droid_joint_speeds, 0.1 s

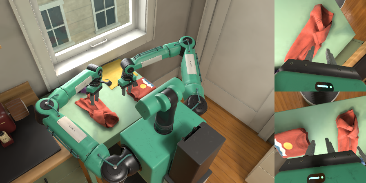R joints 108 43 -103 119 103 -79 74, 489 -144 895, 0 9 -100, 1 100 9, 36. L joints 103 14 -103 87 -73 99 -82, 567 46 881, -17 26 -95, -44 84 31, 40. Torso joints 490. Base. Camera -249 412 1912, 51 -44 -74, -65 -76 1

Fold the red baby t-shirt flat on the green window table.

[0.02, 0.19, 0.01, 0.11, 0.00, -0.05, -0.07, 0.67, -0.08, -0.31, -0.09, -0.45, 0.21, 0.24, 0.36, 0.61, 0.000, 0.000, 0.000, 0.00]
